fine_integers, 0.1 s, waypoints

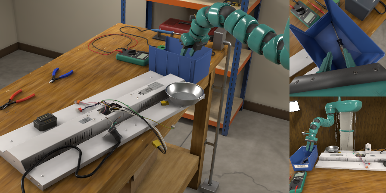R 843 155 111, 49 4 -87, 13 -99 2, 35. Camera -632 850 808, 82 -29 -49, -31 -95 3
84331,15478,11105,-30208,-2044,-7915,3523

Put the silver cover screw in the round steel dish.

82434,16082,14105,-30267,-2007,-7873,3374
